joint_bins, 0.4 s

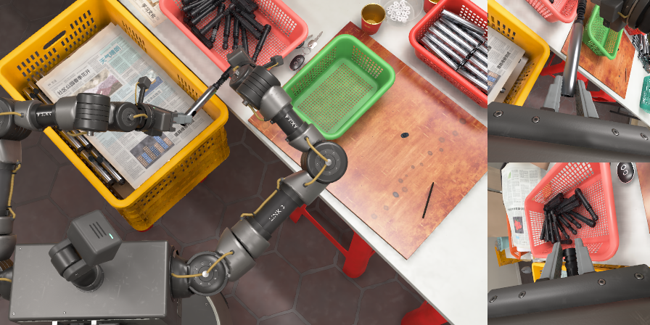R joints 103 52 -79 100 -73 -21 8, 672 -353 197, 74 6 -67, -53 -56 -64, 21. L joints 108 -3 -73 94 -68 -6 -12, 478 -194 238, 28 -63 -72, -48 -74 47, 22. Torso joints 518. Camera -242 -405 1867, 34 3 -94, -1 -100 -4

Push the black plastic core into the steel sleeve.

140 129 112 143 130 130 145 1 126 124 124 113 133 129 117 0 129
